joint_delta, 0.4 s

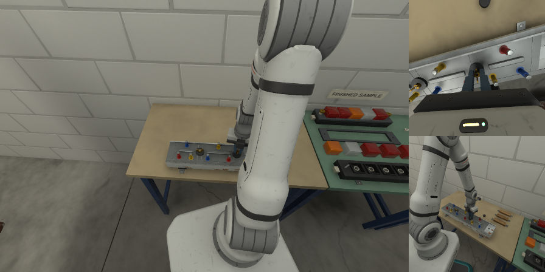R joints 22 21 139 0 20 7, 374 -130 95, 0 0 -100, -49 -87 0, 13. Torso joints 572. Base. Head -15 52. Camera -4 130 747, 60 -17 -78, -27 -96 0

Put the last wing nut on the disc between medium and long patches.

R500517500500483500488 B500500500 E500500
